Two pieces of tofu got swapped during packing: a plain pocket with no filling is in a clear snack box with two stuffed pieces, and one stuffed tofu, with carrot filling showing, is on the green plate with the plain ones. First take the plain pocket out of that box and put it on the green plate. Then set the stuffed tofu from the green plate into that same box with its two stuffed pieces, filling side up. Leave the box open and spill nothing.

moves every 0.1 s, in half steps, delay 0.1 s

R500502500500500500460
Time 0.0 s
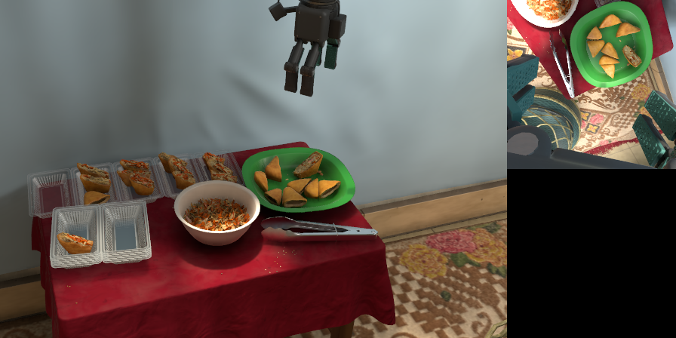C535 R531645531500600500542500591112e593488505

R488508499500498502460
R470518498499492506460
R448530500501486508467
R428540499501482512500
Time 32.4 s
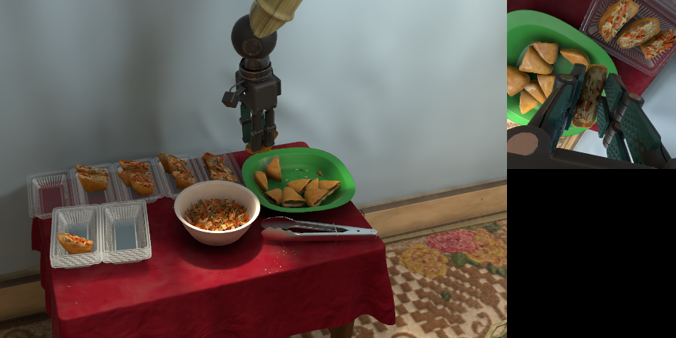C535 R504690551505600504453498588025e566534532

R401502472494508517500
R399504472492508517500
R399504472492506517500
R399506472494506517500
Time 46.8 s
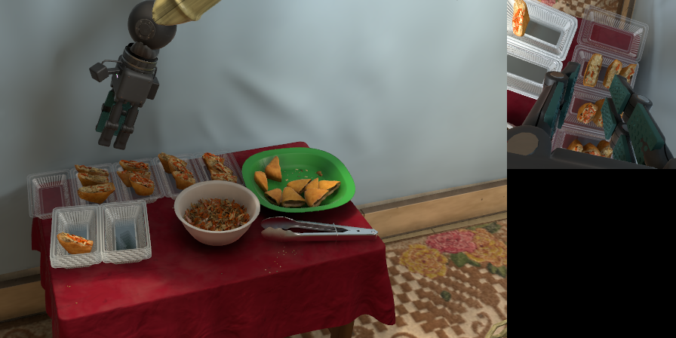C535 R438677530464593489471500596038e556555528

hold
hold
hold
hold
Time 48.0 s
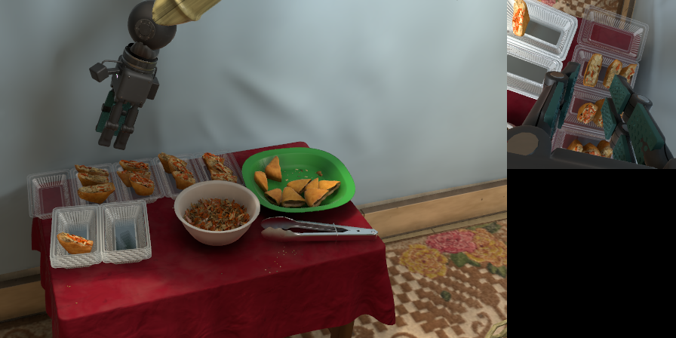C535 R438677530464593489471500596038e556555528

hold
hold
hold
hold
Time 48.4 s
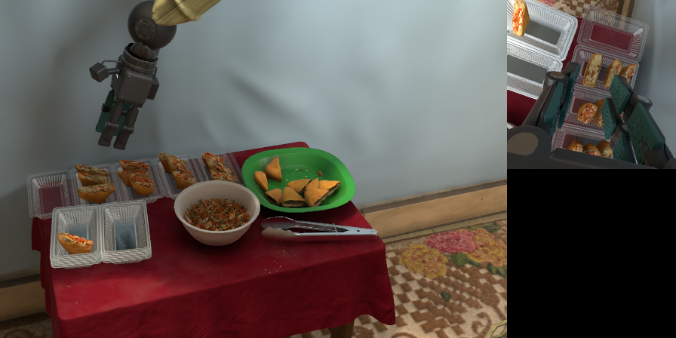C535 R438677530464593489471500596038e556555528

hold
hold
hold
hold
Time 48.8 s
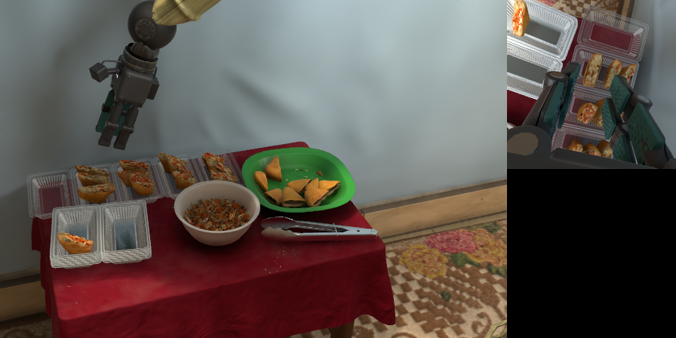C535 R438677530464593489471500596038e556555528

hold
hold
hold
hold
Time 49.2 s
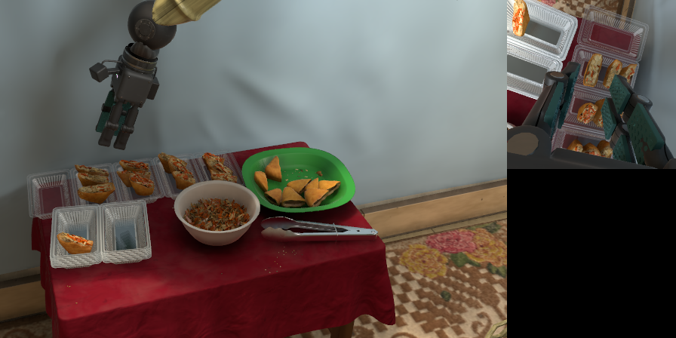C535 R438677530464593489471500596038e556555528

hold
hold
hold
hold
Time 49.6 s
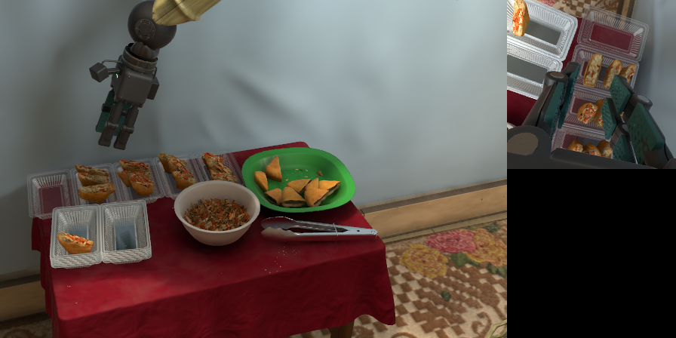C535 R438677530464593489471500596038e556555528

hold
hold
hold
hold
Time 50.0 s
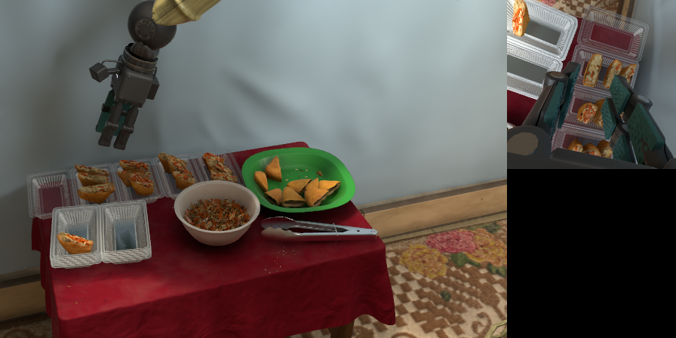C535 R438677530464593489471500596038e556555528

hold
hold
hold
hold
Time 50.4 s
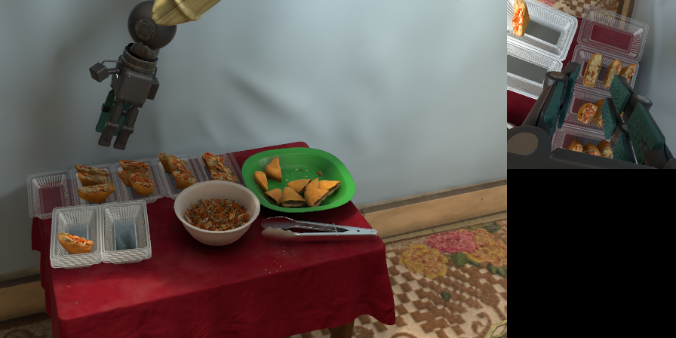C535 R438677530464593489471500596038e556555528

hold
hold
hold
hold
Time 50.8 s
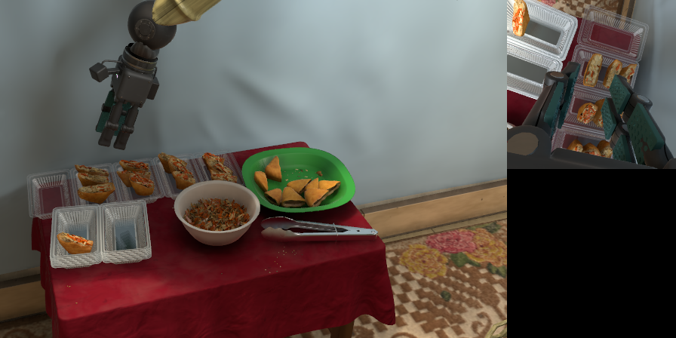C535 R438677530464593489471500596038e556555528

hold
hold
hold
hold
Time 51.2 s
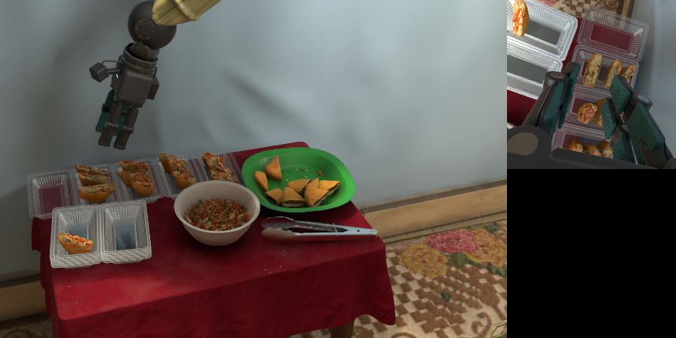C535 R438677530464593489471500596038e556555528

hold
hold
hold
hold
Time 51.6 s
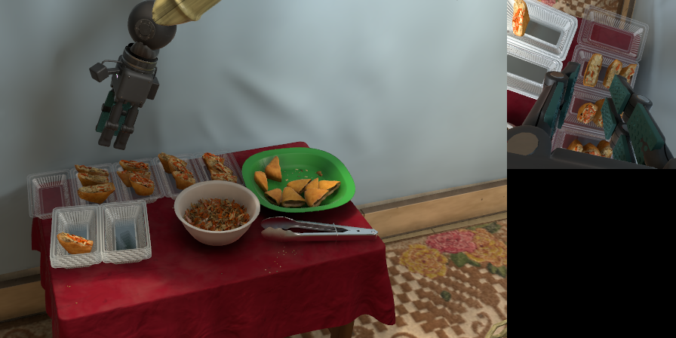C535 R438677530464593489471500596038e556555528

hold
hold
hold
hold
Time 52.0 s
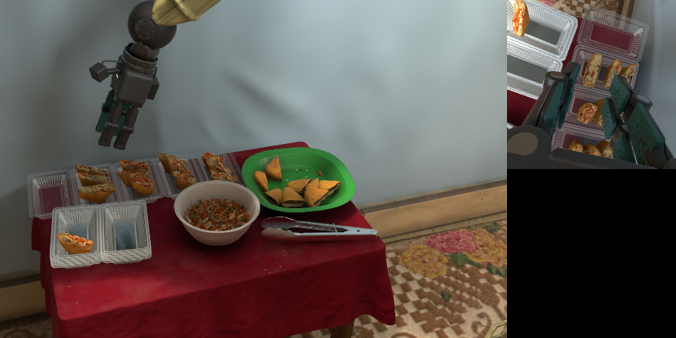C535 R438677530464593489471500596038e556555528

hold
hold
hold
hold
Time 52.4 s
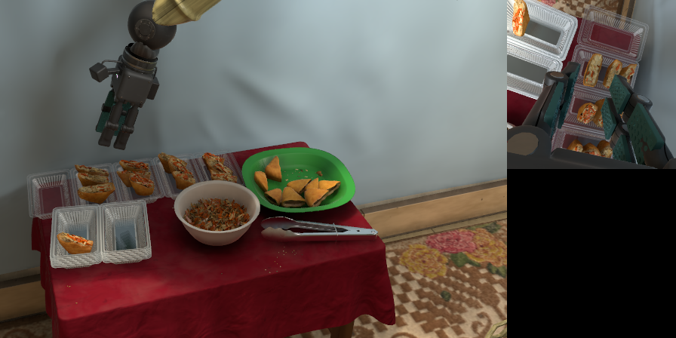C535 R438677530464593489471500596038e556555528

hold
hold
hold
hold
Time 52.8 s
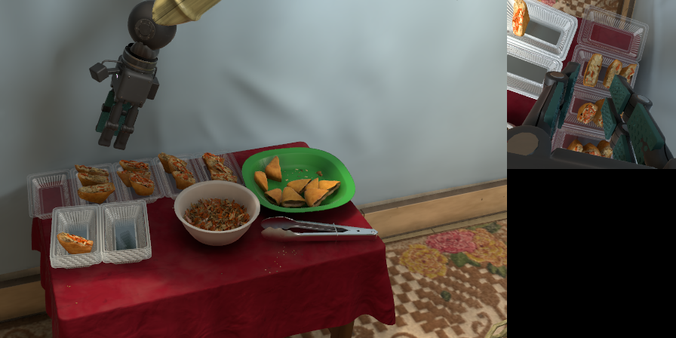C535 R438677530464593489471500596038e556555528

hold
hold
hold
hold
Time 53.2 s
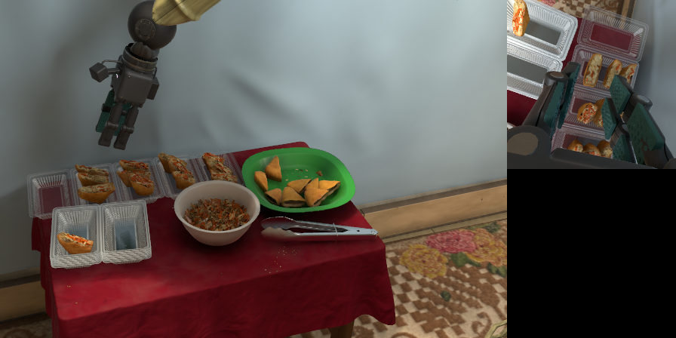C535 R438677530464593489471500596038e556555528

hold
hold
hold
hold
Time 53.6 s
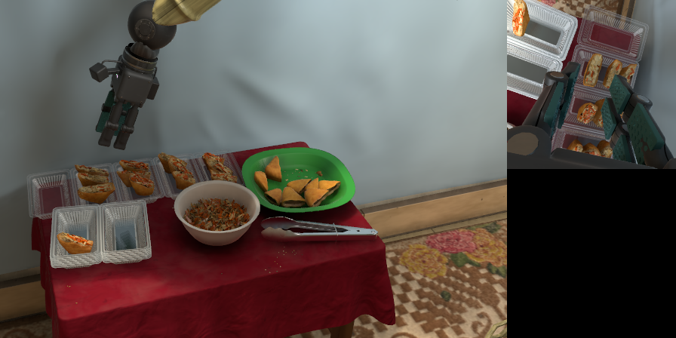C535 R438677530464593489471500596038e556555528

hold
hold
hold
hold
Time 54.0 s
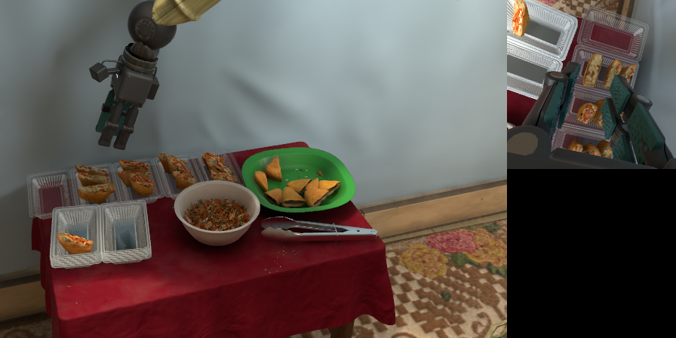C535 R438677530464593489471500596038e556555528

hold
hold
hold
hold
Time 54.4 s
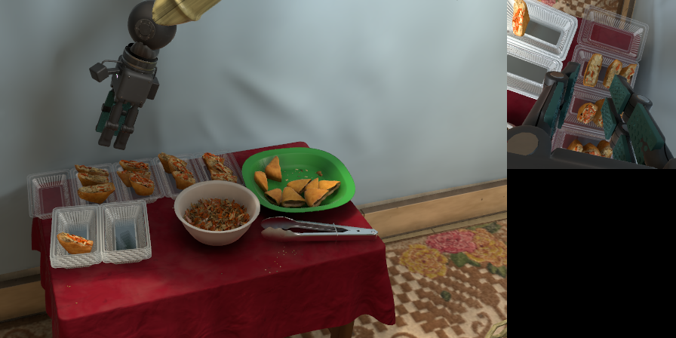C535 R438677530464593489471500596038e556555528

hold
hold
hold
hold
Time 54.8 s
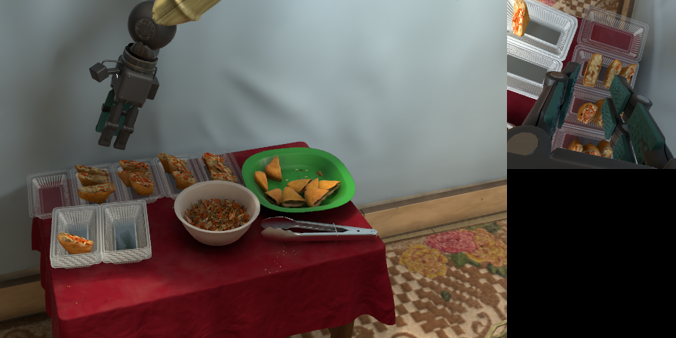C535 R438677530464593489471500596038e556555528

hold
hold
hold
hold
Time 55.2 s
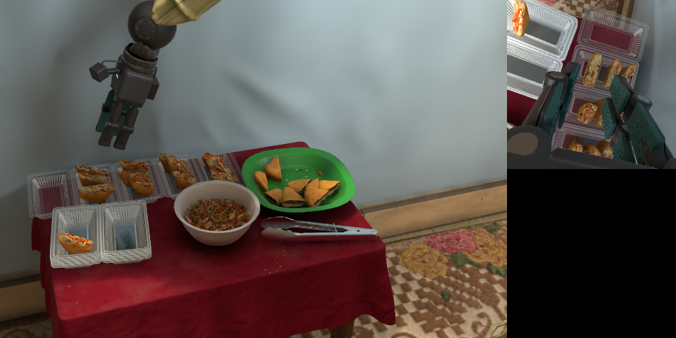C535 R438677530464593489471500596038e556555528

hold
hold
hold
hold
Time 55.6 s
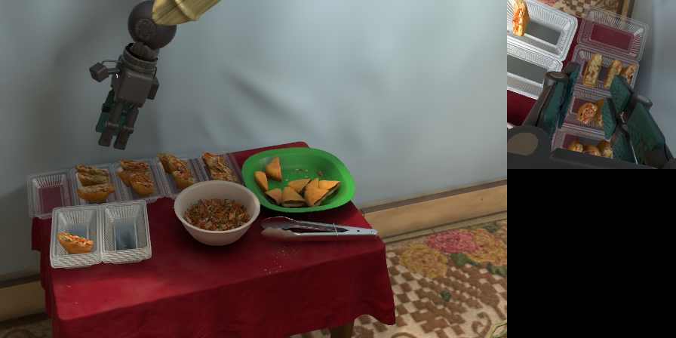C535 R438677530464593489471500596038e556555528

hold
hold
hold
hold
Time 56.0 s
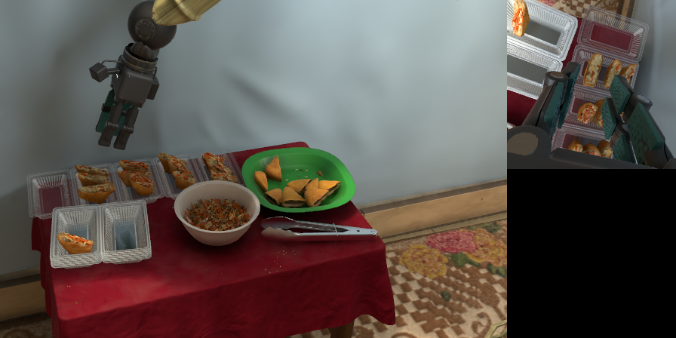C535 R438677530464593489471500596038e556555528

hold
hold
hold
hold
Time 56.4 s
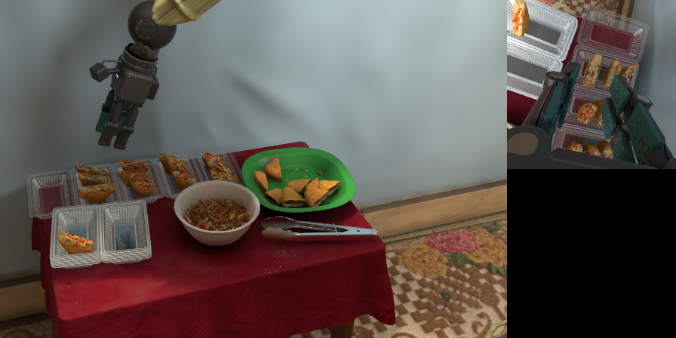C535 R438677530464593489471500596038e556555528

hold
hold
hold
hold
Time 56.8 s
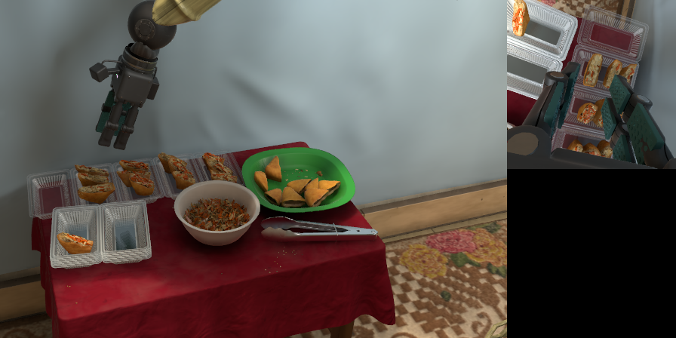C535 R438677530464593489471500596038e556555528

hold
hold
hold
hold
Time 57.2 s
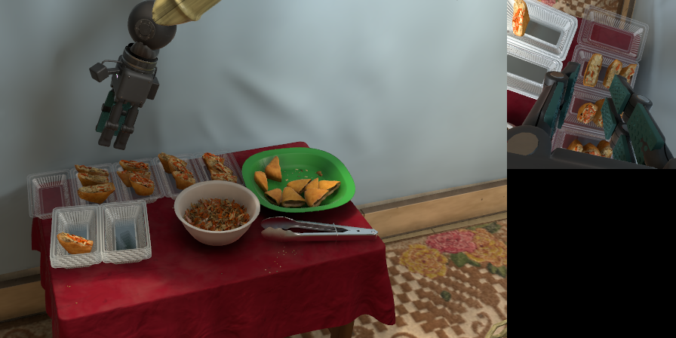C535 R438677530464593489471500596038e556555528

hold
hold
hold
hold
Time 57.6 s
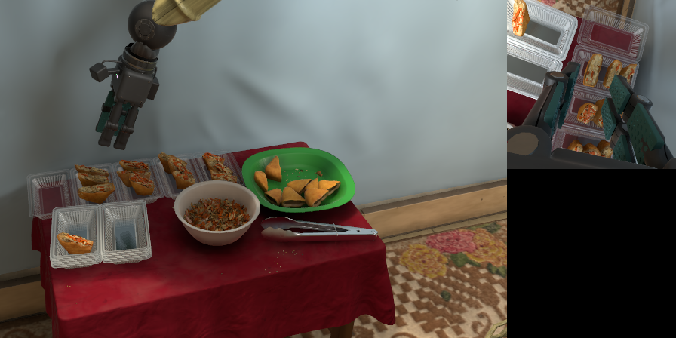C535 R438677530464593489471500596038e556555528

hold
hold
hold
hold
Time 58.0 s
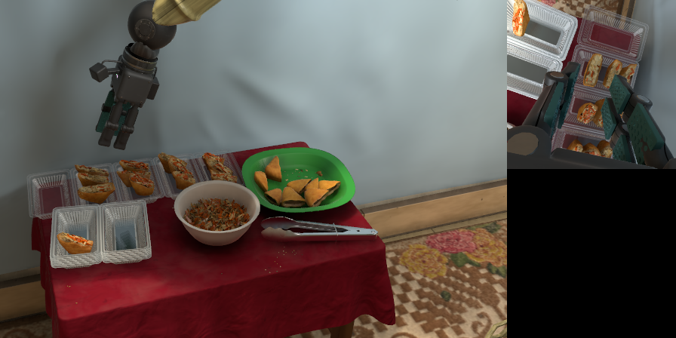C535 R438677530464593489471500596038e556555528

hold
hold
hold
hold
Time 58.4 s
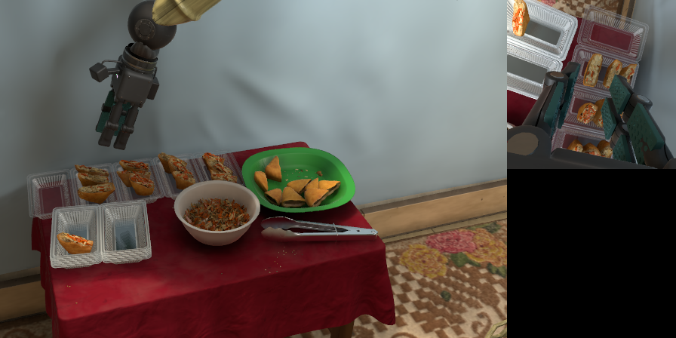C535 R438677530464593489471500596038e556555528

hold
hold
hold
hold
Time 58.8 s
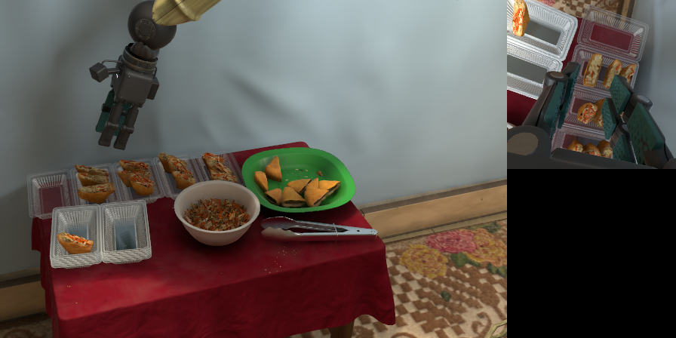C535 R438677530464593489471500596038e556555528

hold
hold
hold
hold
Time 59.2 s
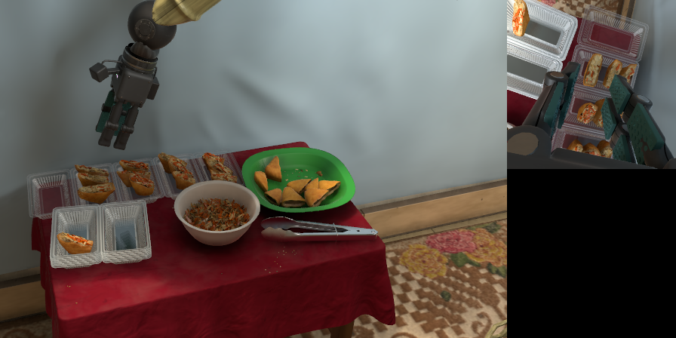C535 R438677530464593489471500596038e556555528

hold
hold
hold
hold
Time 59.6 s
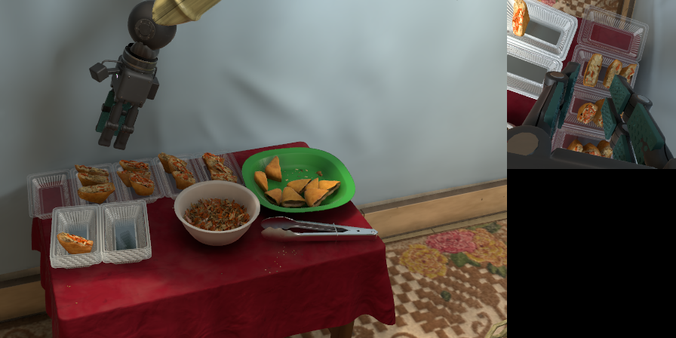C535 R438677530464593489471500596038e556555528

done
